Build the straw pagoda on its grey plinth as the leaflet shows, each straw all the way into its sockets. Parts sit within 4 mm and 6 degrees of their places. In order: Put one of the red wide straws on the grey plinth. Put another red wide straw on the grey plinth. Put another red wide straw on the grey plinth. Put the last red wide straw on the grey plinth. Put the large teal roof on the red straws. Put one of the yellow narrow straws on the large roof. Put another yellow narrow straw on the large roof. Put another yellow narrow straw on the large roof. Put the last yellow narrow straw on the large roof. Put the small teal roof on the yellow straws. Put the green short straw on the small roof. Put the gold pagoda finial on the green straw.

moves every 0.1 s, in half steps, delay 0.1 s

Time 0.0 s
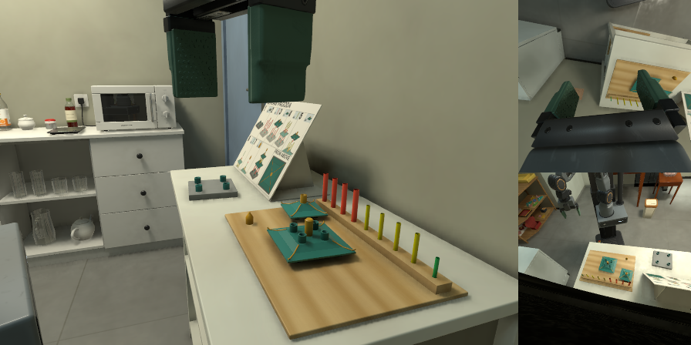C516 R498503311500600501438500579094e415439321

hold
B503500495
B511500482
B522499464
B532498448
R503500499 B539498438
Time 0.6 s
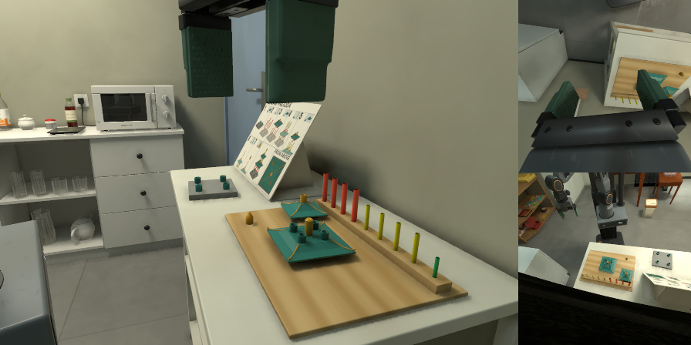C516 R504503307500600501446500584094e423439324

B544497432
B544497431
B541497435
R499500498 B536498445
B528499458
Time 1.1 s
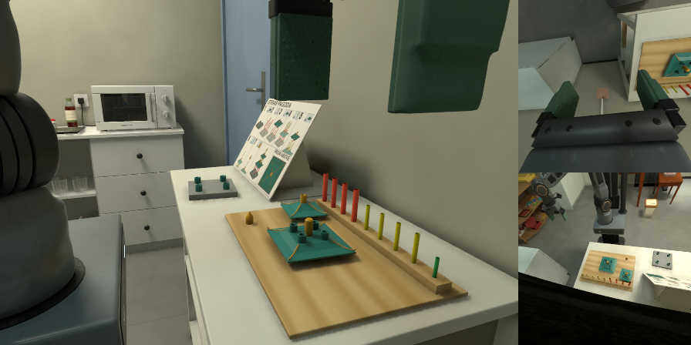C516 R518503292500600500467500595094e443439328

R498500500 B517499476
hold
R498500502
hold
R502500502
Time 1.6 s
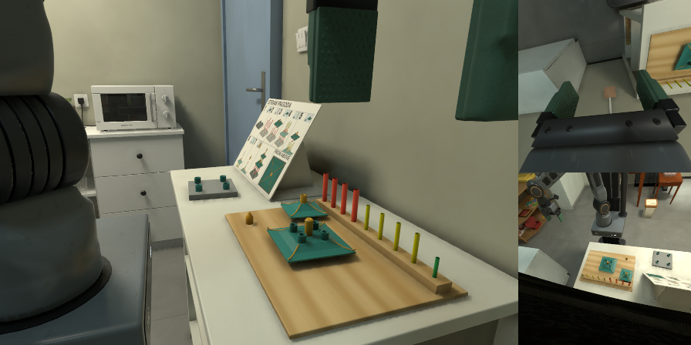C516 R520503289500600500471500596094e447439328

hold
hold
hold
R503504519500504502460
R507510539499506504460
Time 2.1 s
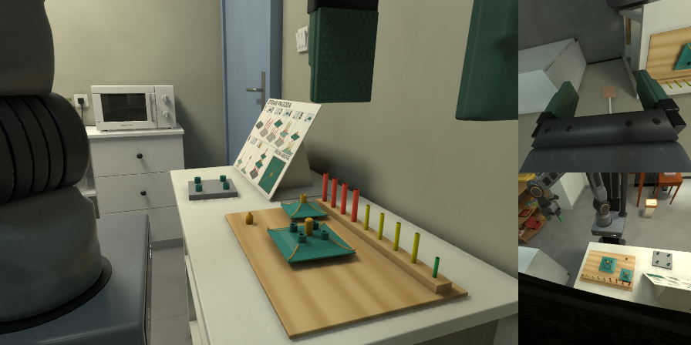C516 R520503291500600500472500596094e447439328

R513516566497510506460
R519520585497516508500
R521526610499524510500
R523530624500528512460
R525532631500532514460
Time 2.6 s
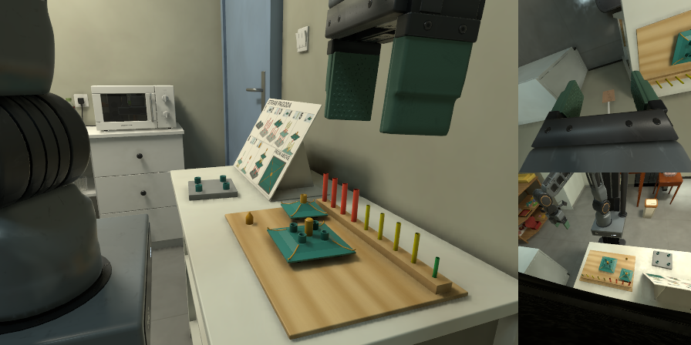C516 R525509314492600499489500599068e449439331

R526534637500536516460
R526534637502538516467
R526534635504538519500
R526534637505540519500
R526536637505542519500
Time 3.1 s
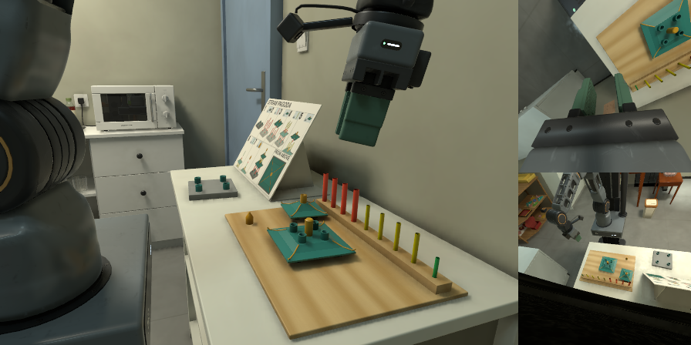C516 R532518349476597505522501598026e464443336

R524536636508542517500
R525536639510542517500
R527536639512542518500
R528536637512542516500
R528538637512542514500
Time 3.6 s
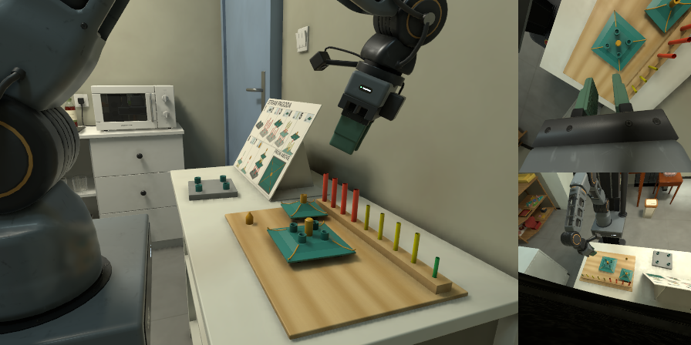C516 R538527385466591522556501583026e481452347

R528538637514540514500
R528540635514538512500
R530542635515538510500
R530546633515534508500
R529550627513530508500
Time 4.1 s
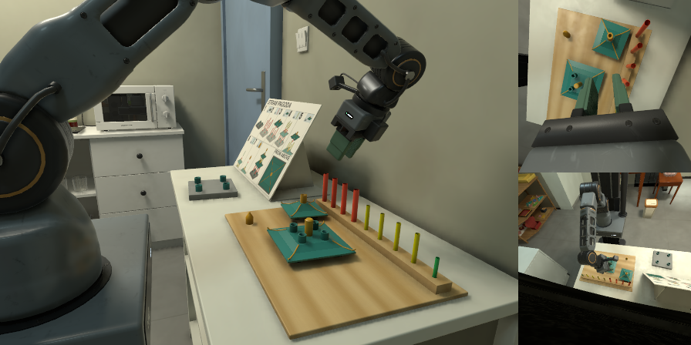C516 R545537420467584543580501560026e492467361

R525554610511526506500
R519552583510520503500
R514540548508514501500
R507524521
R506512503
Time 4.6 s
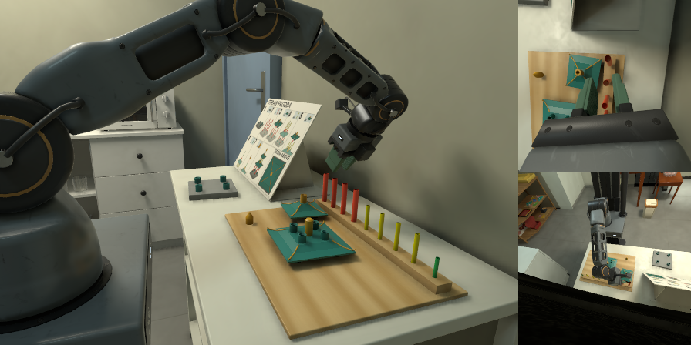C516 R550548438471580552588500548026e497479369

R502508498
R502504498
R500500500
hold
hold
R500500500
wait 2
R494502515
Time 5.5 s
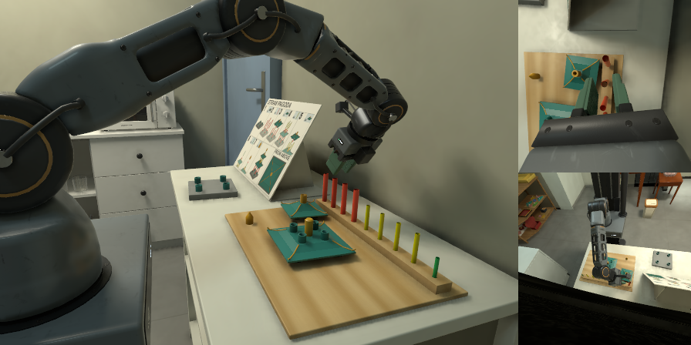C516 R550549438472580553588500548026e497480369

R485506532
R477512551
R476518559
R480522546
R489524525
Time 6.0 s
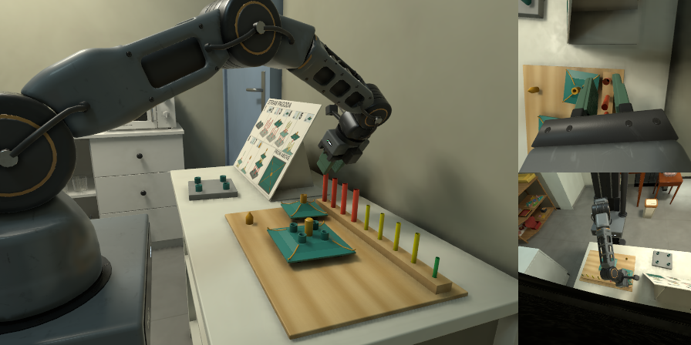C516 R545553450471580553588500548026e496484375

R497530508
R502536502
R500534500
R500520498
R498510500
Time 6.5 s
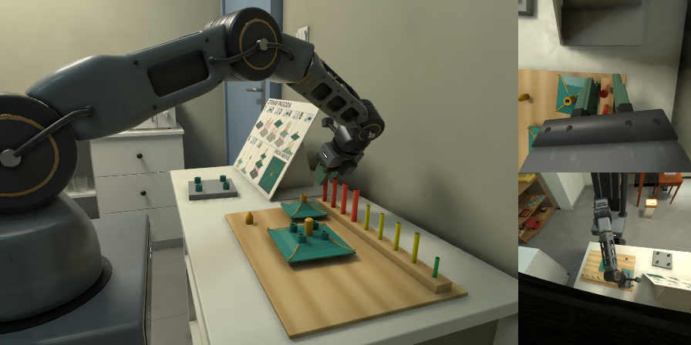C516 R545560451471580553588500548026e497488377

hold
hold
hold
hold
R500500500500500500474
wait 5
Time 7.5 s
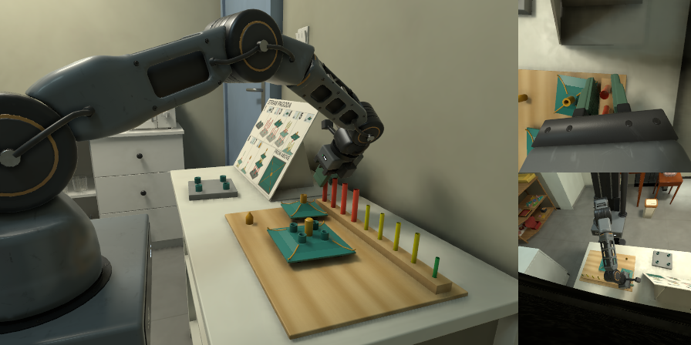C516 R544561451471580553588500548014e497488377

hold
hold
R500490500
R500472500
R496460499
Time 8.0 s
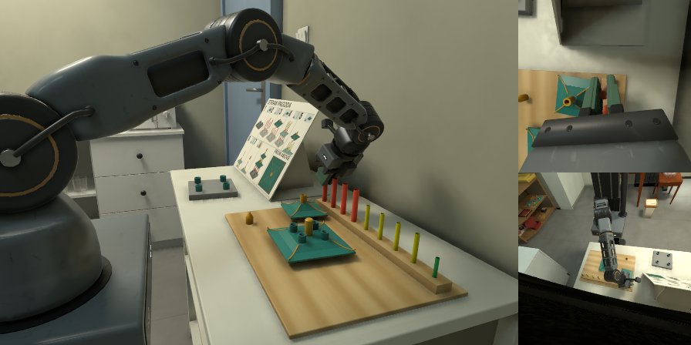C516 R544558451472580553588500548011e497487376

R486462500
R461466503
R430462507
R405462513
R392470522
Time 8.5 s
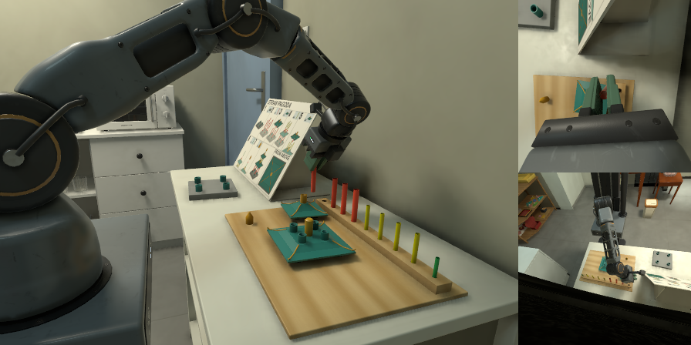C516 R531548452472580553588499547011e488473375

R393478530
R392482534
R392484538
R393486542
R395488546
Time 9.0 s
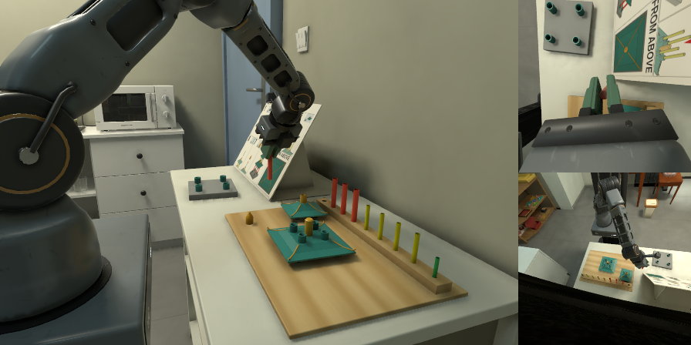C516 R503544462472580553588500547011e473462377

R396490550
R398494555
R399494557
R403496559
R405500564
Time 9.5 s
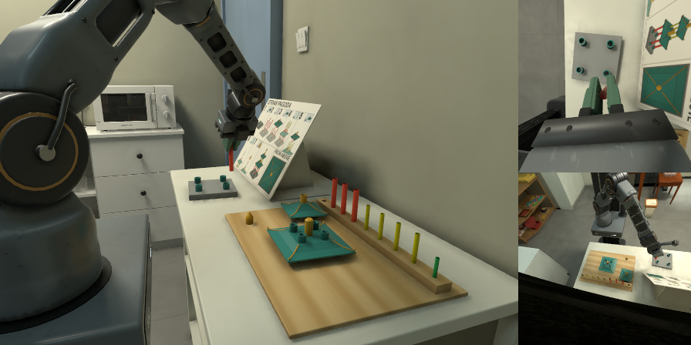C516 R477542476471580553588500548011e461460383

R410506570
R413510573
R426516569
R442526559
R466530542
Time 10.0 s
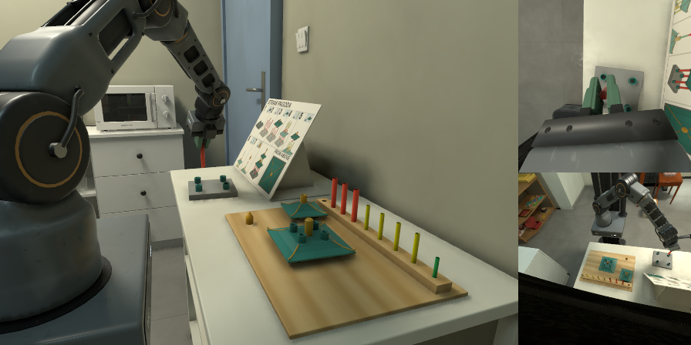C516 R456546493471580552588500548011e453469393

R485526522
R497516506
R502508498
R502506498
hold
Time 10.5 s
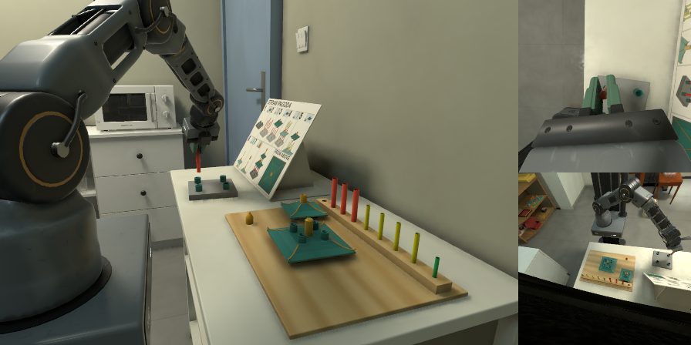C516 R454550496471580553588500548011e453472396

hold
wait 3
R497500494
R494502487
R494502487
R497504495
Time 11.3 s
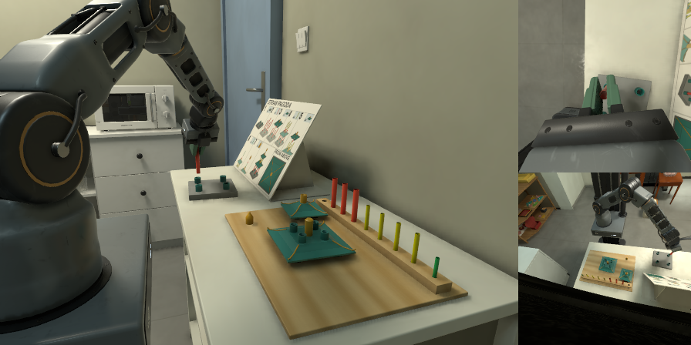C516 R453551495471580553588500548011e452471395

R500508500
R500512500
R500512500
R500514500
R500516500
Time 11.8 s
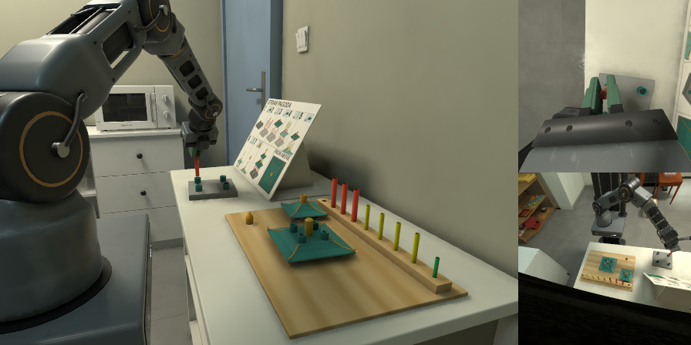C516 R453553494471580553588500548011e452472396

R500520498
R500522498
R500522500
R500514500
hold
